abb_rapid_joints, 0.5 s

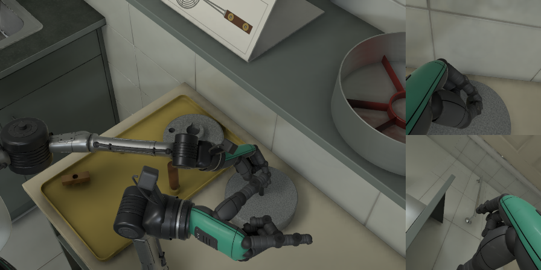R joints 48 2 -1 144 116 92 -90, 399 -401 433, 88 -47 2, -47 -88 0, 72, tips 15 -12 123, 16 105 124, 6 44 74, -10 40 66, -22 39 60. L joints 88 -9 -83 54 48 -43 96, 631 -262 106, 5 -70 -71, -99 -10 4, 0, tips 16 -42 122, 19 -51 124, 7 -45 63, -10 -43 56, -22 -42 51. Torso joints 218. Base. Camera 5 -545 1100, 51 37 -77, 58 -81 -1
T_ROB_R: MoveAbsJ [47.6,2.1,-1.1,143.8,115.6,92.0,-90.3], vmax, fine, tool0;
T_ROB_R: g_MoveTo 71.8;
T_ROB_R: Set_thumb [15.1,-12.3,123.0];
T_ROB_R: Set_index [15.6,105.5,123.8];
T_ROB_R: Set_middle [5.9,43.6,74.3];
T_ROB_R: Set_ring [-10.0,40.4,65.9];
T_ROB_R: Set_little [-21.7,39.2,60.0];
T_ROB_L: MoveAbsJ [88.1,-8.6,-83.2,53.6,48.1,-42.7,96.1], vmax, fine, tool0;
T_ROB_L: g_MoveTo 0.0;
T_ROB_L: Set_thumb [16.4,-41.9,122.1];
T_ROB_L: Set_index [19.1,-51.0,123.9];
T_ROB_L: Set_middle [6.5,-44.9,62.9];
T_ROB_L: Set_ring [-10.5,-42.7,55.9];
T_ROB_L: Set_little [-22.0,-42.2,51.2];
Set_torso [218.3];
Set_base [0.0,0.0,0.0];

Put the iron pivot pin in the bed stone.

T_ROB_R: Set_thumb [14.9,-12.0,123.1];
T_ROB_R: Set_index [15.8,105.6,124.2];
T_ROB_R: Set_middle [5.9,43.6,74.2];
T_ROB_R: Set_ring [-10.0,40.5,65.8];
T_ROB_R: Set_little [-21.5,39.2,59.9];
T_ROB_L: MoveAbsJ [88.0,-8.5,-83.1,53.7,48.0,-42.7,96.1], vmax, fine, tool0;
T_ROB_L: g_MoveTo 16.0;
T_ROB_L: Set_thumb [15.4,-22.1,123.5];
T_ROB_L: Set_index [15.3,-70.6,125.8];
T_ROB_L: Set_middle [6.5,-44.9,69.0];
T_ROB_L: Set_ring [-10.4,-40.7,62.1];
T_ROB_L: Set_little [-21.0,-39.2,55.2];
